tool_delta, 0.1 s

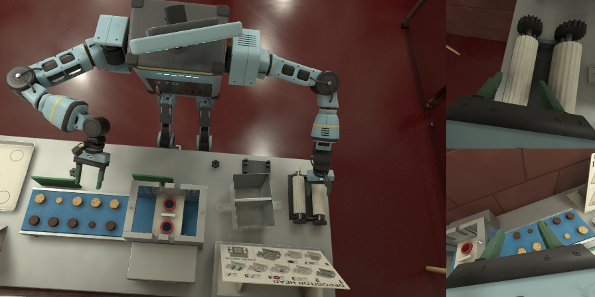R -399 1175 369, -18 58 -79, -98 0 22, 68. L 546 1443 431, 15 85 -50, -98 20 6, 74. Base. Camera 1506, 7 91 40, 100 -7 0

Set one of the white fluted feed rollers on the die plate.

R500500500 L500499519500500500500 B500500500
